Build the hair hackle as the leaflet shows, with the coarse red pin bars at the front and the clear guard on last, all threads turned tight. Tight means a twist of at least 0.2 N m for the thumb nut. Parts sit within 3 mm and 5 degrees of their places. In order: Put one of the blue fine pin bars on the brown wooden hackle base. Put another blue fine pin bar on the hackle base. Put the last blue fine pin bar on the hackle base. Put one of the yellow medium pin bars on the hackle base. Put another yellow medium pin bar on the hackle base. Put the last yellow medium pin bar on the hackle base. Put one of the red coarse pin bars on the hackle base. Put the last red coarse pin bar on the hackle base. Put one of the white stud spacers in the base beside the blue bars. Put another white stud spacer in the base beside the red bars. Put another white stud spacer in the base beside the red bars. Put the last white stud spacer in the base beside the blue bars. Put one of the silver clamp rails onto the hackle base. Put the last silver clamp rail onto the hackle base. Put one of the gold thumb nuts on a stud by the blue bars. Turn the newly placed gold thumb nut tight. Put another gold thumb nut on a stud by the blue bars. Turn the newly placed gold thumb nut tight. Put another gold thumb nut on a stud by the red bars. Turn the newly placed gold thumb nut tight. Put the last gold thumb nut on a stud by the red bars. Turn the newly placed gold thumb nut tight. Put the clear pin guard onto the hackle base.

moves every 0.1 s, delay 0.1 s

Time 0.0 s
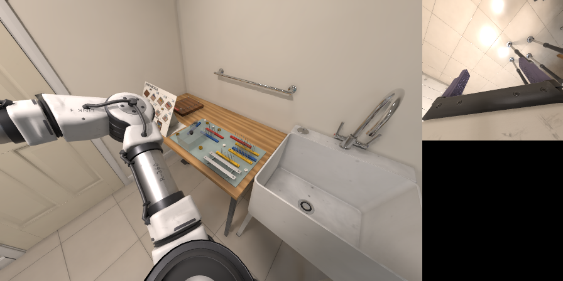C541 R395578256500600500598500518110e457541318

hold
R500500501
R500501503500499500500
R501502507500498500500
R501503513500497500500e509500505
R502504518500495500500e514498507
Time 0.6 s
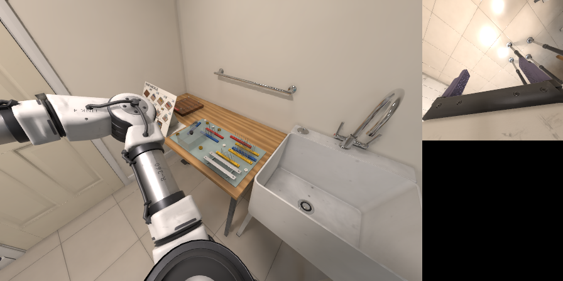C541 R395578258500600500598500520110e457542319

R503505524500493500500e518499509
R505507528501492500500e521501511
R506508533501491500500e526501512
R509509537500490500500e530501512
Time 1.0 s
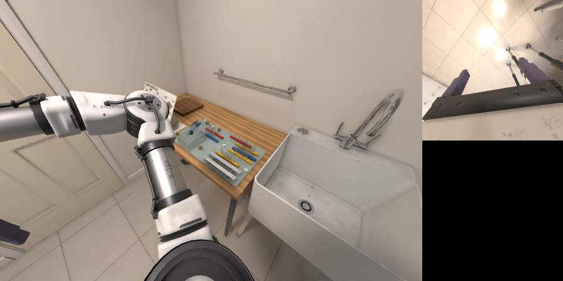C541 R397581268500600501596500529110e464542322

R512510542500488500500e534502513
R515511545501487500500e537502512
R518512548501486500500e541501511
R522513550501485500500e545501509
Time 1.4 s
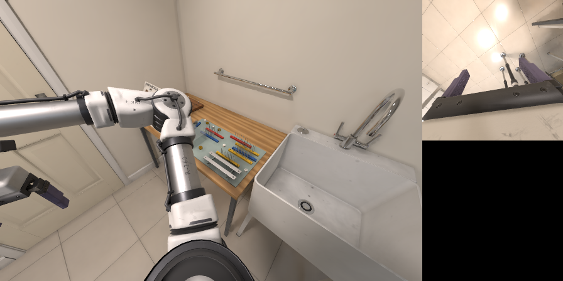C541 R402585285500600501589500545110e477542327

R527513553501484499500e548500507
R532514553501483499500e550502505
R537514553500482499500e553502502
R542515551500481499500e555502498
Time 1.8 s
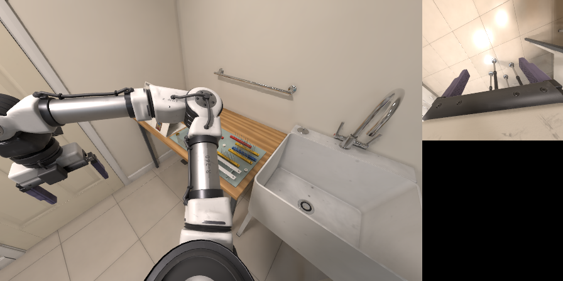C541 R413590306500600502577499564110e496543331

R546516550501480499500e556502494
R550516547501480499500e557502490
R554516544500480499500e557500485
R558516540500480499500e556501481
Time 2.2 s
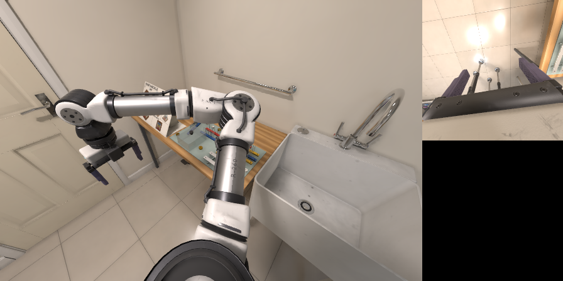C541 R435598328501600502554498584110e525545327

R560516536500480499500e555501477
R562516531500480499500e553502474
R563515527500480499500e550502471
R564515521500480499500e546502468
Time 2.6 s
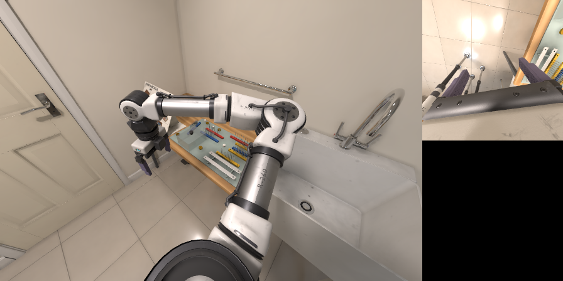C541 R460604341501600501528498596110e546546317

R563515516499480499500e544502465
R561515511499481499500e540502464
R560514507500482499500e537501462
R557513503500482500500e533501461
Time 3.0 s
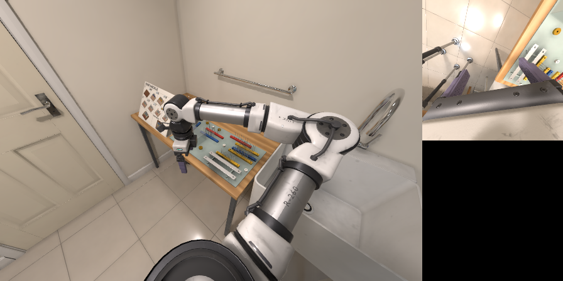C541 R481609345501600501505499600110e559547307

R554512500499483500500e530501461
R550511497499484500500e525502463
R546510495500486500500e521501464
R541510493500487500500e518501466
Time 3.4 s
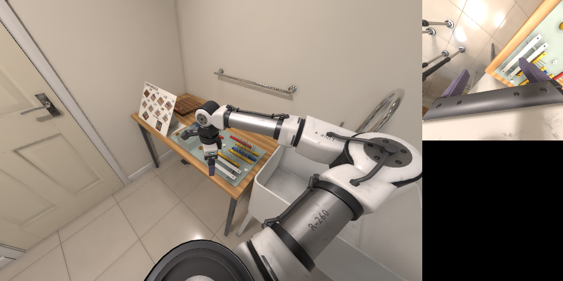C541 R503614345501600500482500598110e572547291

R537509492500488500500e515500469
R532507491500489500500e511500473
R528506491500491500500e509501476
R523506493500493500500e507501480
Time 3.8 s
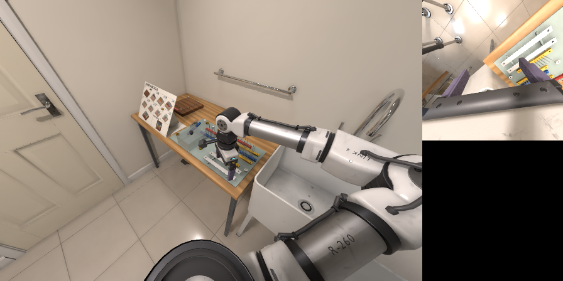C541 R517618342500600500466500594110e578548278

R518505494500494500500e505500484
R513503495500495500500
R508501496
R504501498
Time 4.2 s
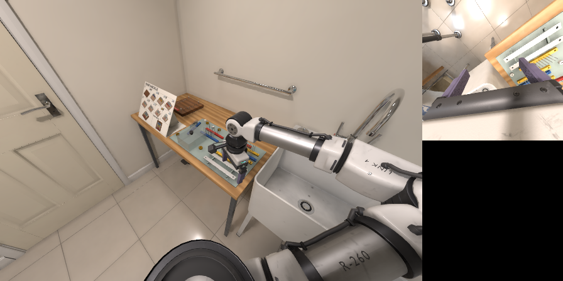C541 R524619339500600500459500591110e581548271

hold
hold
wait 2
B501501499
B502503498
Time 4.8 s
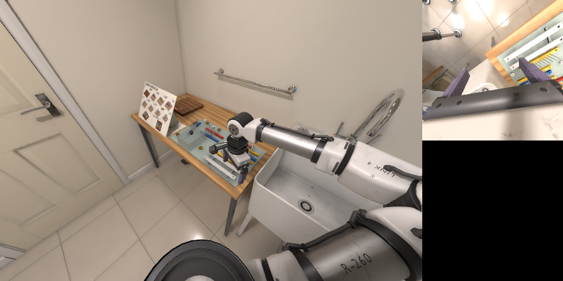C541 R524619339500600500459500591110e581549270

B503505497
B504507496
B505509494
B506511492
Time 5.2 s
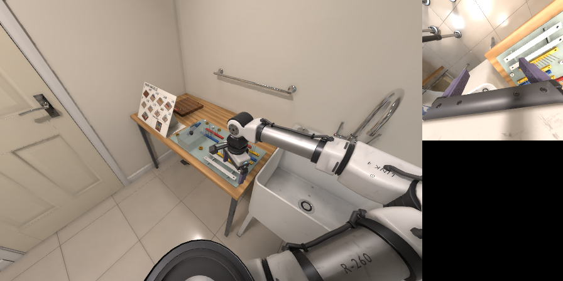C541 R524619339500600500459500591110e582549270

B508513490
B509515489
B510518488
B511520487
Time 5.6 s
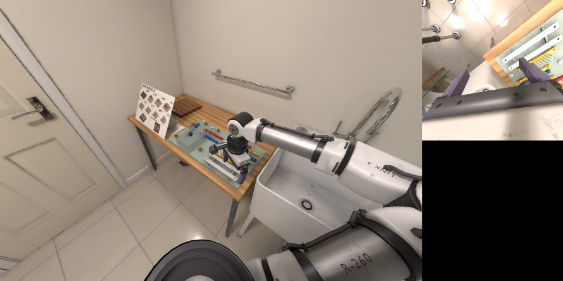C541 R524619339500600500459500591110e582549270

B513522486
B514523484
R500500501 B515525483
B516526482
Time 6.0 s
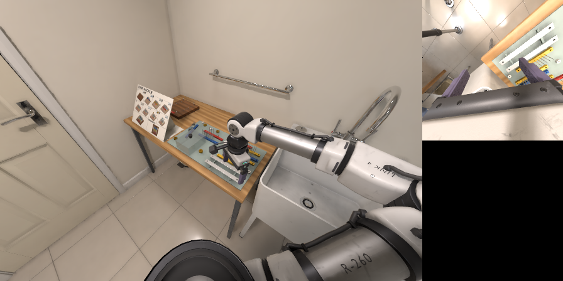C541 R524619339500600500459500591110e582549270

B517528481
B519530479
B520532478
B520534477
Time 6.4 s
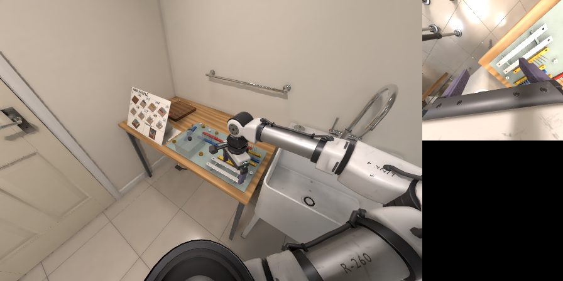C541 R524619339500600500459500591110e582549270

B521535476
B522536475
B523538474
B524539473
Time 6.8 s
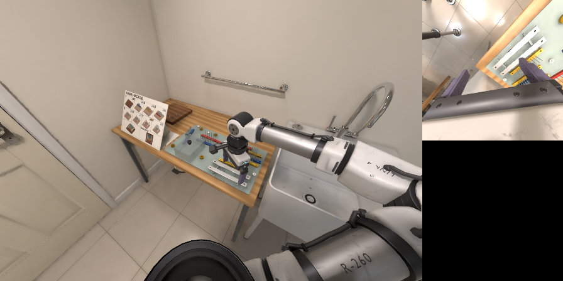C541 R524619339500600500459500591110e581549270

B525541472
B526542471
B526543470
B527543470
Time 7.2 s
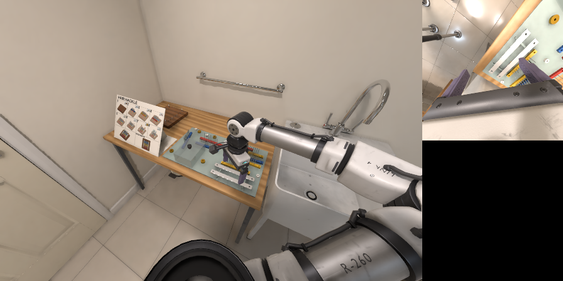C541 R524619339500600500459500591110e583549270

B528544469
B528546468
B529547468
B529547468
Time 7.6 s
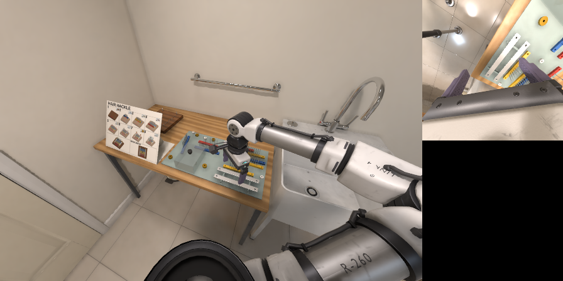C541 R524619339500600500459500591110e583549270

B530547467
B530548466
B530549466
B530550466
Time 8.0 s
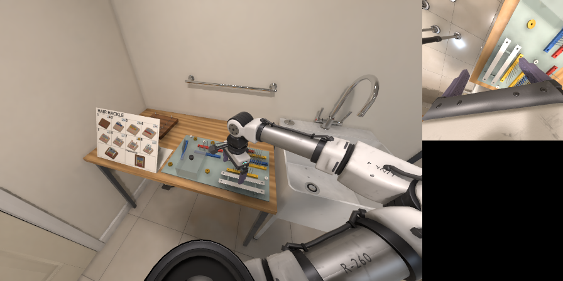C541 R524619339500600500459500591110e581549270

B531550466
B531550466
B531549466
B531549465
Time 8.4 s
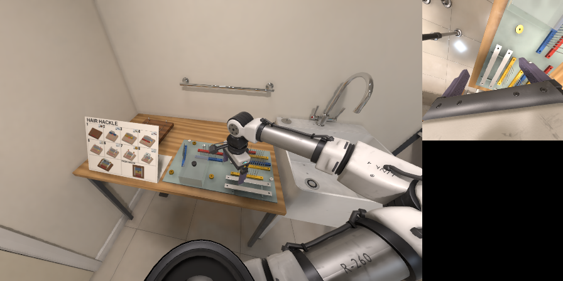C541 R524619339500600500459500591110e583549270

B531550465
B531550465
B530550466
B530549466
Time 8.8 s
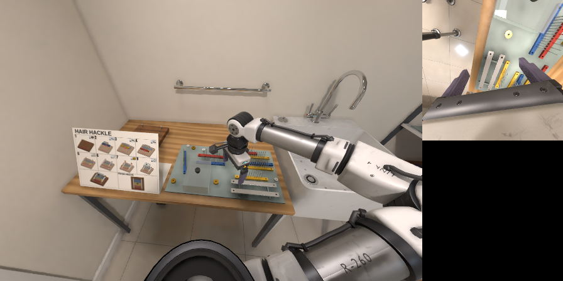C541 R525619339500600500459500591110e583549270

B530548466
B530548467
B530548467
B529547468
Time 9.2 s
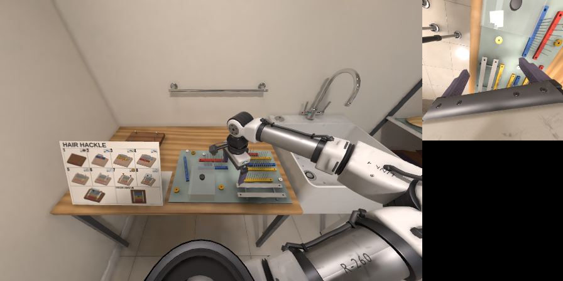C541 R524619339500600500459500591110e583549270

B529546468
B528545469
B528545469
B527544470
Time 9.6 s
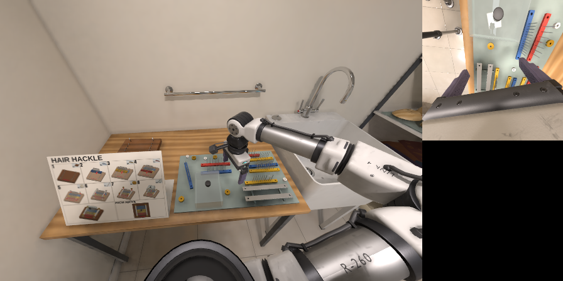C541 R524619339500600500459500591110e581549270

B526543470
B525541471
B524540472
B524539474
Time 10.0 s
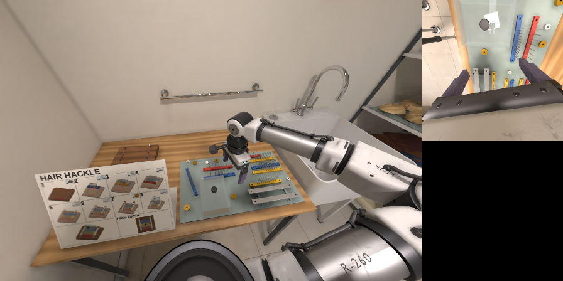C541 R524619339500600500459500591110e583549270

B523538474
B522536475
B521534476
B520533477
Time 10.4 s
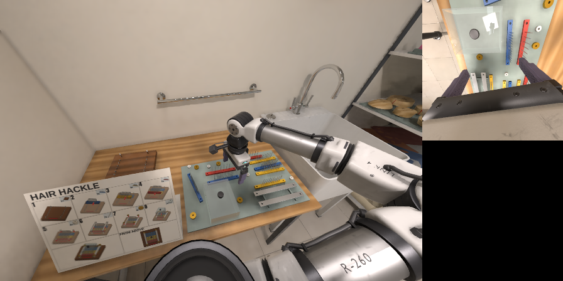C541 R524619339500600500459500591110e583549270

B519532478
B518530479
B517528481
B516526482
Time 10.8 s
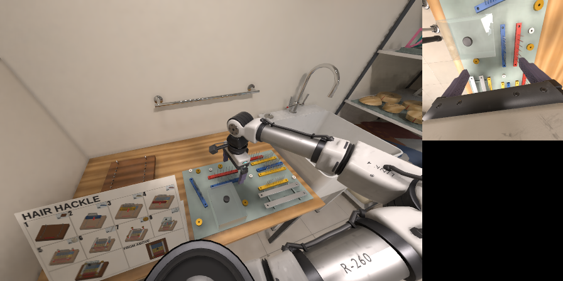C541 R524619339500600500459500591110e583549270

B515525483
B514523484
B512521486
B511519488
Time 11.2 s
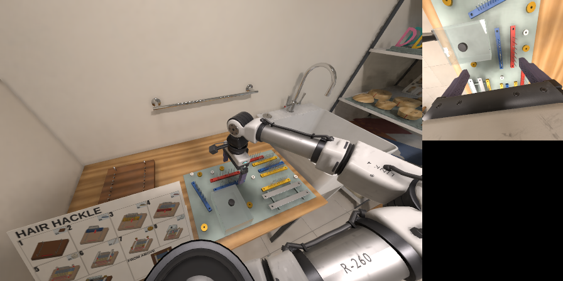C541 R524619339500600500459500591110e582549270

B510517489
B509515490
B508513491
B506511492
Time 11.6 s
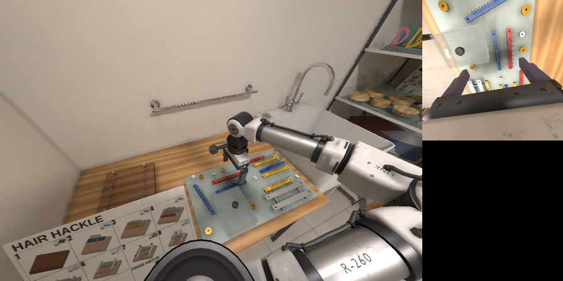C541 R524619339500600500459500591110e582549270

B505509494
B504506495
B503504497
hold
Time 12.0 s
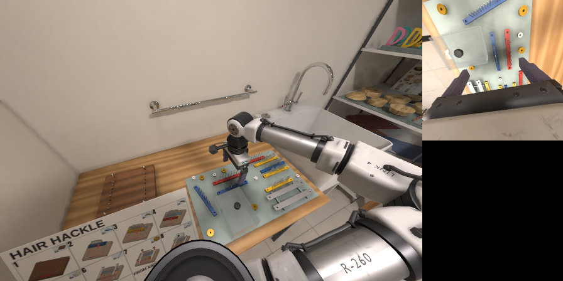C541 R524619339500600500459500591110e582549270

hold
hold
hold
R501501501500500500460
R504504503500500500460
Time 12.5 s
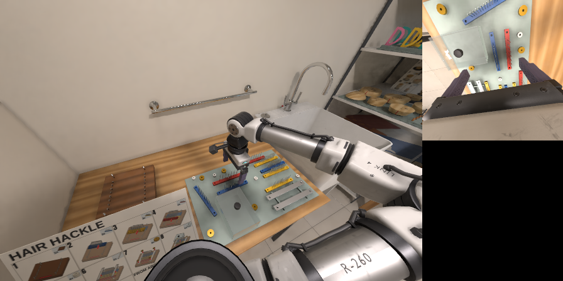C541 R524619339500600500459500591110e581549270

R508509507500500500460
R510523509500501500460
R511537510500501500460e503518508
R508543507500501500460e503520509
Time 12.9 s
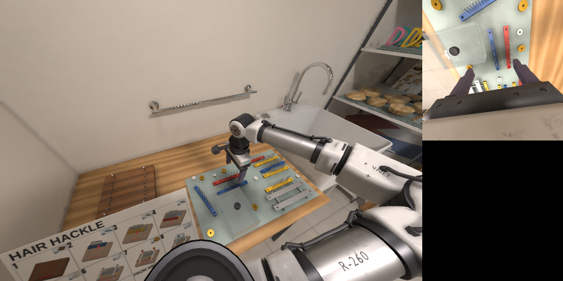C541 R527623342500600500459500591079e582551271

R504540504500500500460e502518509
R501530501500500500460
R501519500500500500470
R500508501
